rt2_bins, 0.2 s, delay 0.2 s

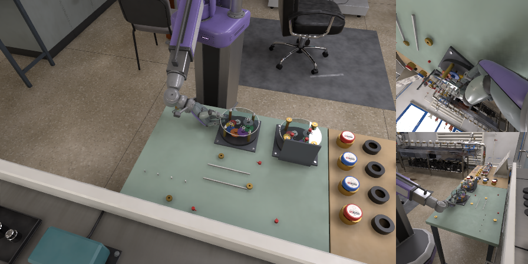R 477 394 70, -27 92 28, -8 27 -96, 0, tips 15 39 122, 24 53 121, 6 54 122, -8 29 64, -17 31 56. Base. Camera 1114 718 852, -52 -37 -77, -54 84 -4

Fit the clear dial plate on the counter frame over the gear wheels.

0 128 128 128 116 125 128 255 127 115 134 130 133 130 129 133 130 128 128 128 128 128 128 128 128 128
